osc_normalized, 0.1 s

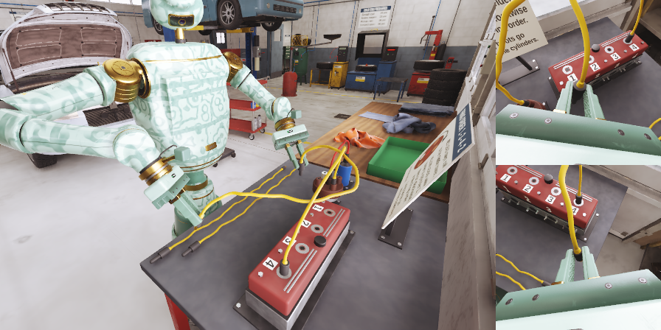R 458 -334 238, 57 22 -79, 58 -79 20, 15. L 526 39 243, 65 -34 -67, -60 -77 -19, 20. Base. Camera 819 -580 588, -57 68 -46, 78 63 -2

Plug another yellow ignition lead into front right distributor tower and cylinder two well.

[0.008, 0.005, -0.006, 0.071, -0.038, -0.067, 0.99, 0.088, -0.118, -0.014, -0.075, -0.025, 0.047, 1.00, 0.000, 0.000, 0.000]
